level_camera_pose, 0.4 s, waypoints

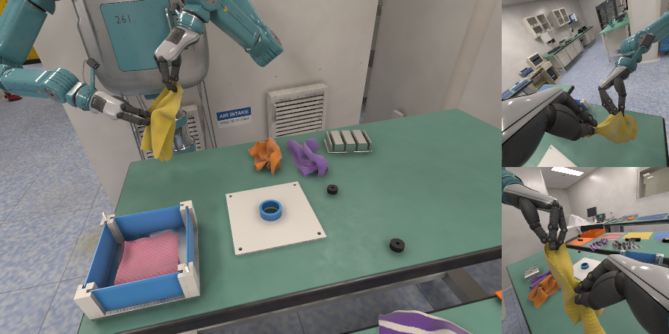R -308 304 701, 67 60 43, 54 -1 -84, 0, tips 14 37 125, 24 47 125, 4 49 127. L -222 219 701, -22 97 13, 48 0 88, 0, tips 13 -42 125, 25 -46 124, 2 -48 126. Base. Camera 503, -5 57 82, 100 8 0
R423576425567560543554499416000t500500500i500500500m500500500 L444555425478597513548500588000t500500500i500500500m500500500 B500500500

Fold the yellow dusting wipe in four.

R417571424554576536555501417000t503524491i496490496m501492496 L443556426476597509536501593000t505481492i495509496m502508496 B500501500
